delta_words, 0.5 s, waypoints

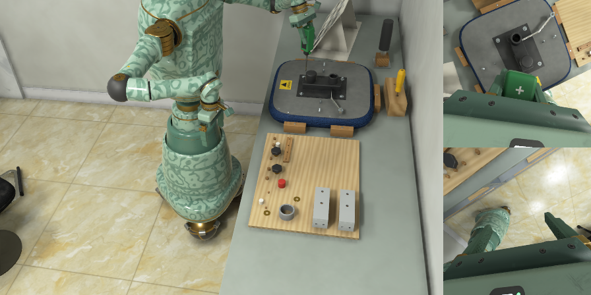R -101 1164 1406, -1 100 0, -45 0 -89, 110. L 306 1106 1934, 29 91 -30, -75 2 -67, 42. Base. Camera 1367, -4 66 75, 100 6 0

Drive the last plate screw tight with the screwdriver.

R right 0 tipaway 0 L right 120 up 10 near 30 tipaway 0 close 40 B499500500
